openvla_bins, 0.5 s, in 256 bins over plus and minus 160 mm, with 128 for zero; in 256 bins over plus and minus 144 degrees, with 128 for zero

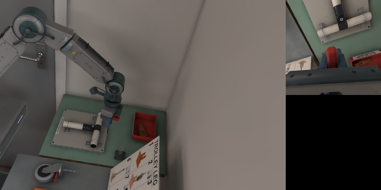R -148 121 1215, -20 74 65, 29 -59 76, 17. Base. Camera 1041, 19 -74 -65

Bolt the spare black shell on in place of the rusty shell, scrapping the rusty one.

175 167 106 130 121 121 1 128 128 128
